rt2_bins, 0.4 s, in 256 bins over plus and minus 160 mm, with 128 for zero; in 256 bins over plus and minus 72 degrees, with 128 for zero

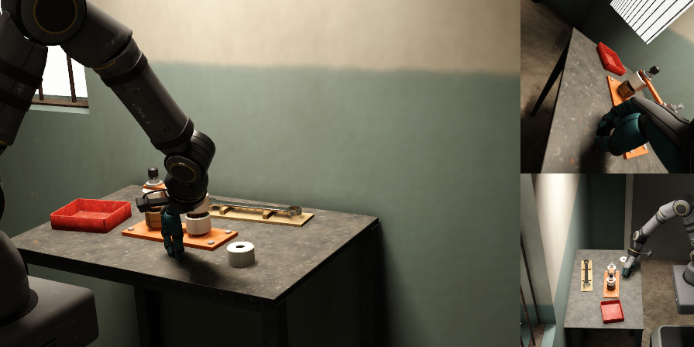R 415 -60 812, 0 0 -100, 65 76 0, 11, tips 13 28 104, 20 51 105, 6 52 105. Base. Camera -609 -860 1319, 82 50 -28, 51 -86 -6

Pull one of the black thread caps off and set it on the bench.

0 128 128 128 128 128 128 198 127 123 128 128 132 128 128 132 128 128 128 128
